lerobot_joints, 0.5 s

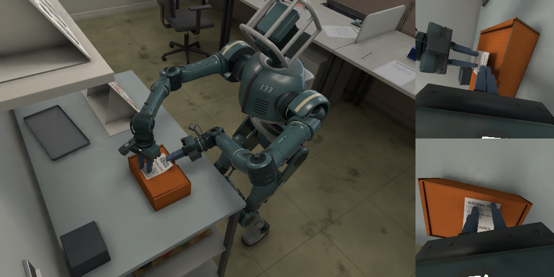R joints 87 6 -84 54 84 -87 23, 592 -19 89, 7 6 -100, 42 -91 -3, 27. L joints 88 19 -114 119 4 -81 25, 494 -12 93, 90 -24 -36, -37 -2 -93, 0. Torso joints 323. Base. Camera 854 703 983, -43 -57 -70, -83 55 7
{"right_j1.pos": 87.0, "right_j2.pos": 5.9, "right_j3.pos": -84.1, "right_j4.pos": 54.0, "right_j5.pos": 83.6, "right_j6.pos": -87.1, "right_j7.pos": 22.9, "right_grip.pos": 25, "left_j1.pos": 87.8, "left_j2.pos": 19.3, "left_j3.pos": -114.4, "left_j4.pos": 118.8, "left_j5.pos": 4.2, "left_j6.pos": -80.8, "left_j7.pos": 25.4, "left_grip.pos": 0, "t1.pos": 323.2, "forward.pos": 0.0, "left.pos": 0.0, "turn_left.pos": 0.0}

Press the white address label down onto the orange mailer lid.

{"right_j1.pos": 86.4, "right_j2.pos": 5.9, "right_j3.pos": -84.2, "right_j4.pos": 53.8, "right_j5.pos": 83.3, "right_j6.pos": -86.5, "right_j7.pos": 22.7, "right_grip.pos": 25, "left_j1.pos": 87.8, "left_j2.pos": 20.0, "left_j3.pos": -114.2, "left_j4.pos": 121.8, "left_j5.pos": 4.2, "left_j6.pos": -83.1, "left_j7.pos": 25.2, "left_grip.pos": 15, "t1.pos": 322.8, "forward.pos": -0.1, "left.pos": -0.2, "turn_left.pos": 0.0}
